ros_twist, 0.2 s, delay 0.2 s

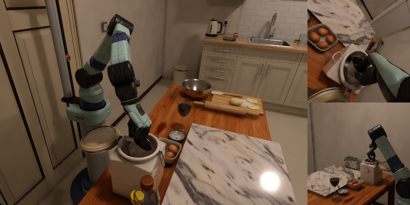R 505 -392 957, -25 -23 -94, 97 0 -25, 0, tips 14 39 123, 23 50 125, 5 53 124, -10 43 56, -22 42 51. Camera 756 -889 1410, -30 83 -48, 93 36 3

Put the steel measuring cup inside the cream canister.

twist: {linear: {x: 0.004, y: 0.010, z: -0.120}, angular: {x: 0.26, y: -0.03, z: -0.02}}
gripper: {position: 0.000}
thumb: {thumb_x: 0.000, thumb_y: 0.000, thumb_z: 0.000}
index: {index_x: 0.000, index_y: 0.000, index_z: 0.000}
middle: {middle_x: 0.000, middle_y: 0.000, middle_z: 0.000}
ring: {ring_x: 0.000, ring_y: 0.000, ring_z: 0.000}
little: {little_x: 0.000, little_y: 0.000, little_z: 0.000}
